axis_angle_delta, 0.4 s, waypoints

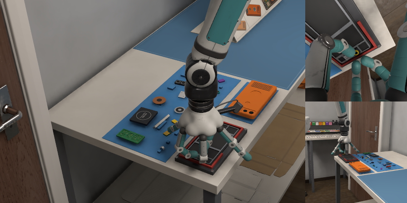R 422 314 30, 0 2 -100, -17 98 2, 17, tips 0 -17 133, 111 -36 131, 10 13 133, -10 14 133, -112 -36 130. Base. Camera -211 1068 874, 60 -57 -57, -72 -69 -6

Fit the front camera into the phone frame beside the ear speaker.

position: 2.2 -1.4 0.5; rotation: -0.02 -0.03 -1.00 15.1; gripper: 1.5; thumb: 0.0 0.1 0.0; index: 0.1 0.0 -0.1; middle: -0.1 0.0 0.0; ring: 0.1 -0.1 0.0; little: -0.2 -0.1 -0.2
